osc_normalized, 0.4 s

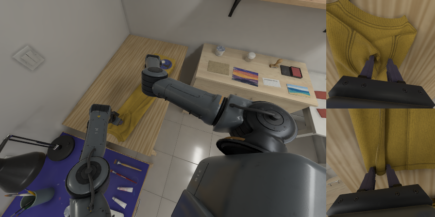R 543 -447 24, -1 0 -100, 100 9 -1, 33. L 601 -79 28, 12 -14 -98, 99 10 10, 37. Base. Head -56 65. Camera 194 -51 772, 24 -35 -90, -83 -56 0

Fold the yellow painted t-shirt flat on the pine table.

[0.085, 0.007, 0.032, 0.000, 0.000, 0.000, -0.41, 0.031, 0.002, 0.035, 0.000, 0.000, 0.000, 0.05, 0.000, 0.000, 0.000, 0.000, 0.000]
